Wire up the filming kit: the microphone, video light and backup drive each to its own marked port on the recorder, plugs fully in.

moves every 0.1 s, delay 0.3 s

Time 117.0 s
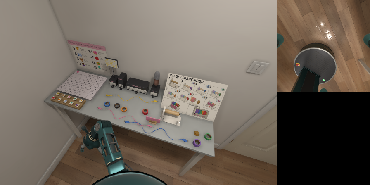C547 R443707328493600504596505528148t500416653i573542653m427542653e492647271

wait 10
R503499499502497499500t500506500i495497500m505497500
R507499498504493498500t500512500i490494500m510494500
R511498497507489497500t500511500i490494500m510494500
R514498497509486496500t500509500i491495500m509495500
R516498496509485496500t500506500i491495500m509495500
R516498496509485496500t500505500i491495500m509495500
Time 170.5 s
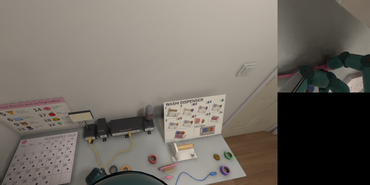C547 R444730279447585493416447490023t500530606i513508635m487507635e508652241

R501462502500502500500
R503459507500506501500
R507469514500512501500
R509479519500517501500
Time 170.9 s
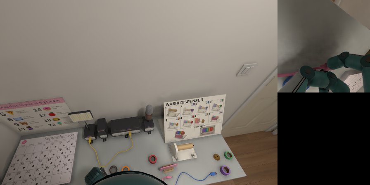C547 R444723279447585493416447490023t500530606i513508635m487507635e510652239

R509486521501518502500
R509489521501518502500
R509489520500518502500
R508488521500518501500
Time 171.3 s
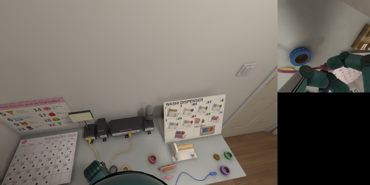C547 R447709287445583507417445509023t500530606i513508635m487507635e511652238

R508489521501518501500
R509489521501518501500
R509490520501518502500
R510492521500518501500
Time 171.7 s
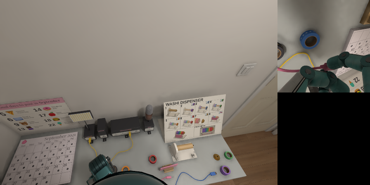C547 R451704297447582522424443531023t500530606i513508635m487507635e509652238

R511495522500518501500
R512500523500518500500
R513504523499517499500
R513505524499517499500
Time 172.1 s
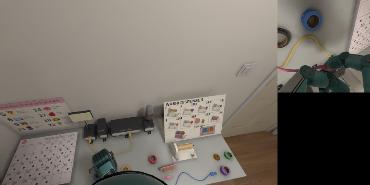C547 R456701307454581536437441550023t500530606i513508635m487507635e507652240

R514506525499518499500
R514507525499519499500
R514507524499518499500
R513506524500518499500
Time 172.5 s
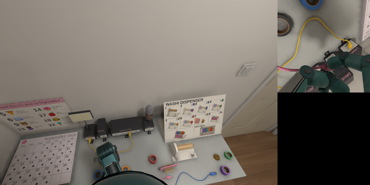C547 R461703316464582545449443564023t500530606i513508635m487507635e504652245

R513505525499518499500
R510505525499516499500
R506503524499514499500
R502501521498511499500
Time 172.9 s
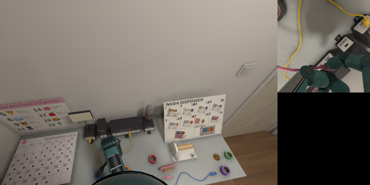C547 R468706329480583552471444578023t500530606i513508635m487507635e501652252

R500500517498507500500
R499500511499504500500
hold
R500500500
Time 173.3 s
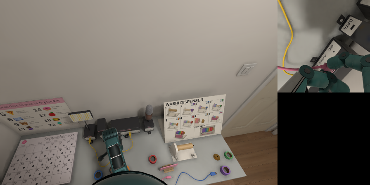C547 R470707338490584553484447583023t500530606i513508635m487507635e498650261

hold
hold
hold
hold
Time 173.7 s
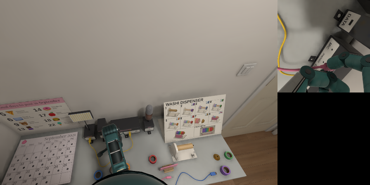C547 R470707339491585553485447583023t500530606i513508635m487507635e497650262

hold
R499506500
R499513501
R499518502500499500500
R499520503500498500500
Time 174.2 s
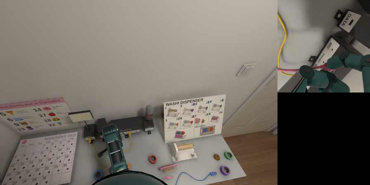C547 R470708339491585553485447583023t500530606i513508635m487507635e497650262

R499520503500498500500
R498519503500498500500
R498516505
R498511507
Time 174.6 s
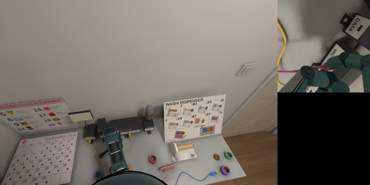C547 R469717340490585552483447583023t500530606i513508635m487507635e497650264

R499505508
R499502507
R499500506
R499500505
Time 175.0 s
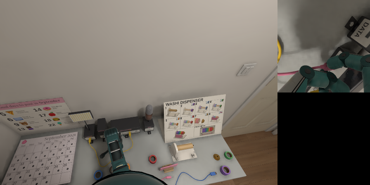C547 R469722343489585552483447583023t500530606i513508635m487507635e495649267

R499500505
R499500505
R499499506
R499500507
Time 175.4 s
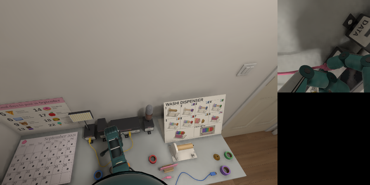C547 R468722346489585552483447583023t500530606i513508635m487507635e494648270

R499499508
R498499509
R498499509
R498499510
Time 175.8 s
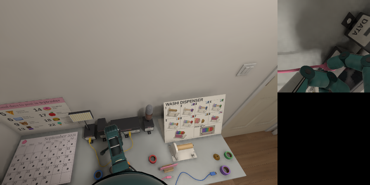C547 R468722347489585552482447583023t500530606i513508635m487507634e494647273

R499499508
hold
hold
hold
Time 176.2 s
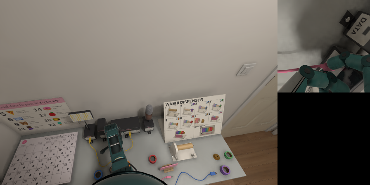C547 R468722349489585552482447583023t500530606i514508635m487507634e493646274

R499499506t500499501
R499499504
Rm509495494
Rt500499501i491495493
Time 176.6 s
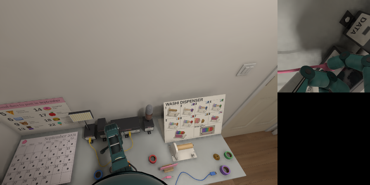C547 R468722348489585552482447583023t500529606i514508635m487507634e493646274

hold
hold
Ri501500500m499500500
Rt500500499i502501501m498501501
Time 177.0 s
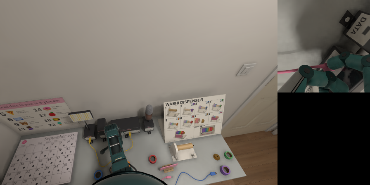C547 R468722348489585552482447583022t500528608i514508635m487507634e493647274

hold
R500500501m498501501
Ri502501501m498501501
Rt500499500m498501501
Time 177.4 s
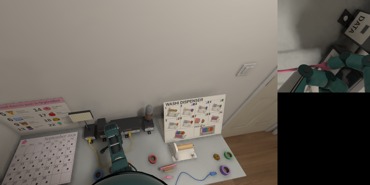C547 R468722349489585552482447583024t500528607i515509635m486508635e493646273

Ri499500500m500500501
Ri499499500
Rt500500499
hold
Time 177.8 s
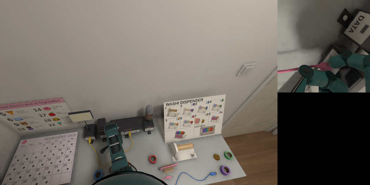C547 R468722349489585552482447583025t500527607i516509636m485509636e493646274

Rt500501498i499499500m501499500
Rt500501498
R500499499t500502501i501501506m498501506
R501497494
R502495489t500501500i503502506m497502506
R502496492i504502506m496502506
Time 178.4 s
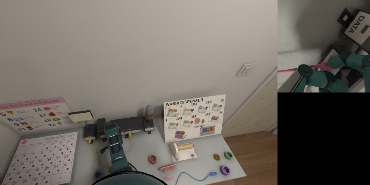C547 R468722349489585552483447583025t500528605i515509637m485508637e493646274

R501498497i505503506m495503506
Ri505503506m495503506
Rt500500501i505503505m494503505
Ri506503505m495503505
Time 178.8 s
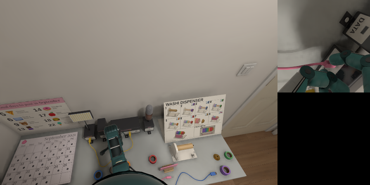C547 R468720346489585552483447583033t500529605i520511646m480511646e495648270

Rm496502503
Rt500500501i490494502m510494502
Ri483490494m518490494
Ri481489493m519489493
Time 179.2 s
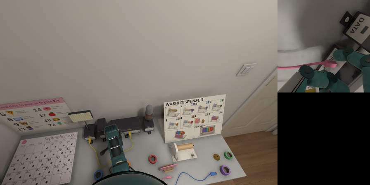C547 R468720345489585552483447583043t500530606i526515651m474515652e495648270

Ri481489490m519489490
Ri484491492m517490491
Ri483490490m517490489
hold
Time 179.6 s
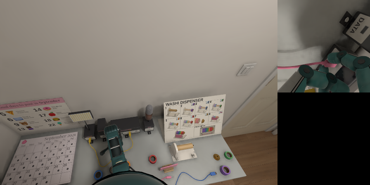C547 R468720346489585552483447583021t500530607i512507648m488507649e495648270

Ri483490489
Rt500500499
hold
hold
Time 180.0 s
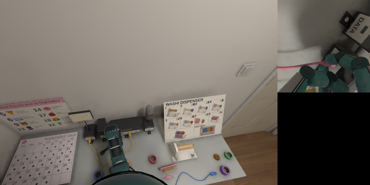C547 R468720346489585552483447583020t500530606i511506649m489506649e495648270

R500500501
R499499503
R499498505
R498498508
R498498510
R498498512
R497498514
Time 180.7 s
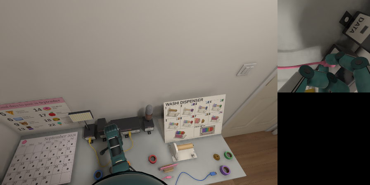C547 R468720347489585551482448583019t500529606i511506649m490506649e494647272

R496497516t500500499
R497497516
R497496515
Rt500500501
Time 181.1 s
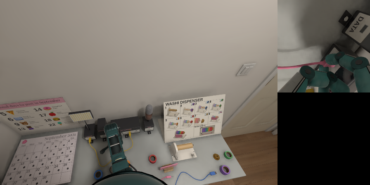C547 R468720349489585551482448583019t500529606i511506649m490506648e493646275

hold
hold
R498497510
R499498506
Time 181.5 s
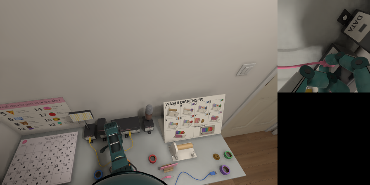C547 R468720349490586550482449584019t500530606i511506649m490506648e493646276

R499499502
R500500499
R500500499
R500500499
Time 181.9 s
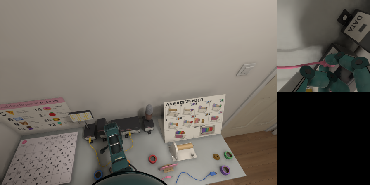C547 R468720347489585552482447583019t500529606i511506649m489506648e494647272

hold
hold
hold
hold
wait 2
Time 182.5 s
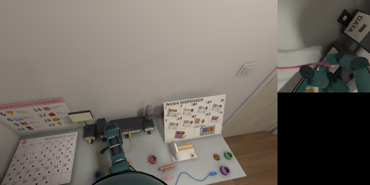C547 R468720347489585552483447583020t500530606i511506649m489506649e494647271

R500500498i510506498m490506498
hold
Rt500500499
Ri509505501m491505501
Ri502501504m498501504
Rt500500501i498499504m502499504
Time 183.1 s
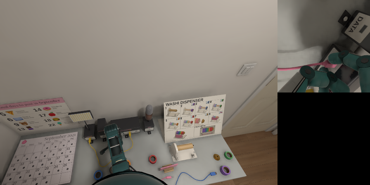C547 R468720347489585552483447583032t500530606i519511647m481511646e494647271

Ri496498503m504498503
Ri497498502m503498502
Rm501499502
hold
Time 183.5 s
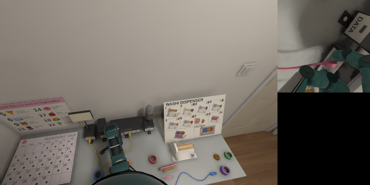C547 R468720347489585552482447583034t500530606i520512651m480512651e494647271

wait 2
R500500501
hold
R501500501
hold
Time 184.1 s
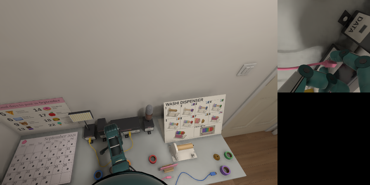C547 R468720347489585552482447583032t500530606i519511652m481511653e494647271

hold
hold
R502490493
R506482485
R517480476501501500500
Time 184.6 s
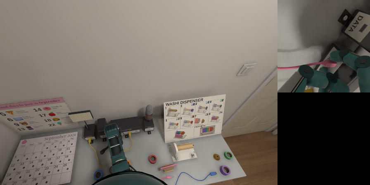C547 R468720347489585552482447583032t500530606i519511652m481511653e494647271

R529481468502501500500
R538486465502501501500
R542492467502501501500
R544495468503501500500
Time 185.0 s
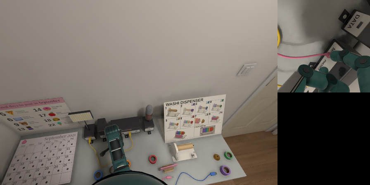C547 R474713339489584553483446583032t500530606i519511652m481511653e500651258

R544495467503502500500
R543496467502502500500
R543497468
R544500469
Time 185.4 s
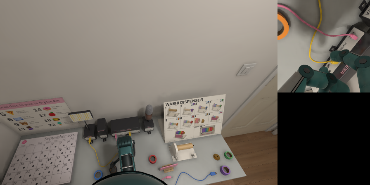C547 R494708323489582556485443581032t500530606i519511652m481511653e505652239

R545503470
R545505471
R545506471499501499500
R545507471498501499500
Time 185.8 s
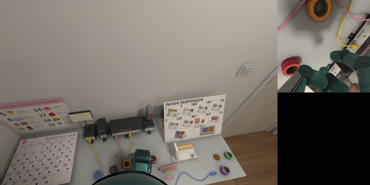C547 R511708311489581557486442580032t500529606i519511652m481511653e500651227

R545508473
R541511480
R535513488499500498500
R527513494
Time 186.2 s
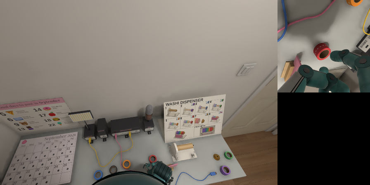C547 R531710298489582556487443581032t500530606i519511652m481511653e492650230

R519511497
R510506499499501500500
hold
hold
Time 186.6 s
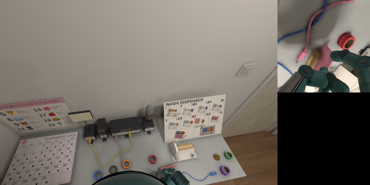C547 R544716293490582556486443581032t500529606i519511652m481511653e495652237

hold
Ri491495500m508495500
hold
hold
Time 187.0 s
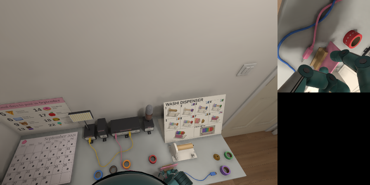C547 R546717293490583555486444581032t500530606i519511652m481511653e496652237

hold
hold
hold
hold
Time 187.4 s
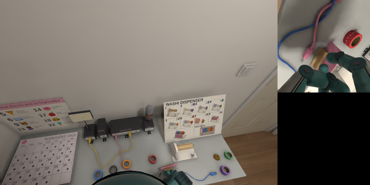C547 R546717293490583555486444582020t500530606i511506652m488507653e496652237

hold
Rt500500499
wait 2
R499507501t500500501
R499514502
R499519502
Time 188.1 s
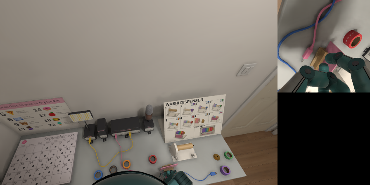C547 R546717293490583555486444582019t500530605i510506652m489506653e496652237

R499521502500500499500
R499517501
R500511499499499500500
R501505497499496500500t500500499
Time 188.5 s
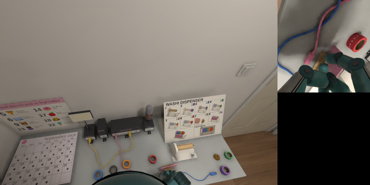C547 R546724294490583556486444581019t500530606i510506652m489506653e497652238

R501501495500492500500
R501501492500488500500
R502501491500485500500i500500501m501499500
R502501490499484500500m502499500
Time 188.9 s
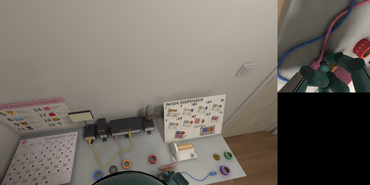C547 R546727293488583555482444581020t500530606i511506652m489506653e498652239

R502502489499484500500t500500501m503498499
R501502490499485500500m503498499
R500502491499487500500i498499499m503498498
R500502492499488500500
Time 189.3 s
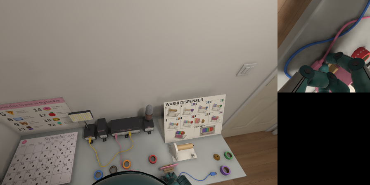C547 R547727289475583551463444574020t500530606i511507653m489506653e499652241

R500501493499490500500
R500497496t500500499i500500499m498501501
R499492500500498499500
R497486501i501500500
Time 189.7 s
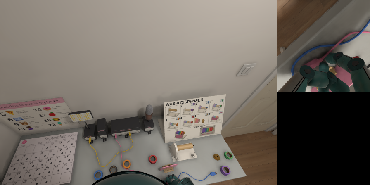C547 R547727286467583546451444567017t500529607i510506653m492505651e501652242

R495482500
R495481499
R496483500t500500501
R498490500500500501500
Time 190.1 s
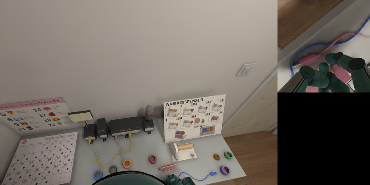C547 R546722286466583544449444565019t500530606i510506652m490506652e499652241

hold
hold
hold
R495499501500504500500t500499499
